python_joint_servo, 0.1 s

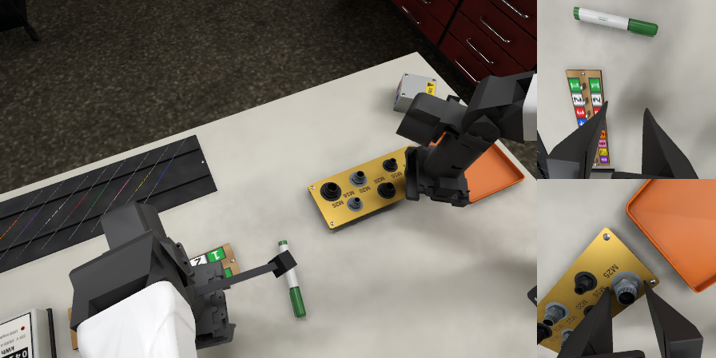R joints 27 10 113 57 90 -112, 364 -193 36, 0 -1 -100, -66 -75 0, 47. L joints 2 3 106 71 89 72, 332 246 102, 0 -1 -100, -94 34 -1, 51. Camera 241 217 612, 42 -23 -88, -52 -85 -3
right.servo_j([0.467, 0.176, 1.976, 0.991, 1.576, -1.957])
right.gripper.move(0.047)
left.servo_j([0.036, 0.057, 1.843, 1.239, 1.559, 1.262])
left.gripper.move(0.051)

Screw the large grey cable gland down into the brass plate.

right.servo_j([0.467, 0.174, 1.979, 0.989, 1.576, -1.967])
